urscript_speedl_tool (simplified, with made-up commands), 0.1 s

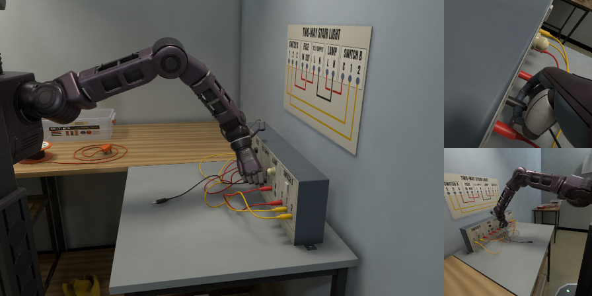R 115 451 997, 33 91 24, 14 21 -97, 1, tips 12 30 90, 15 48 92, 5 38 52, -8 36 47, -18 35 43. Base. Camera 1309, 0 32 95, 100 0 0

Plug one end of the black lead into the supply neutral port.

speedl(in_tool([-0.013, 0.009, -0.005, 0.00, -0.02, 0.02]), a=5)
rq_move(255)
set_thumb([0.000, 0.000, 0.000])
set_index([0.000, 0.000, 0.000])
set_middle([0.000, 0.000, 0.000])
set_ring([0.000, 0.000, 0.000])
set_little([0.000, 0.000, 0.000])
set_base([0.001, -0.003, 0.00])
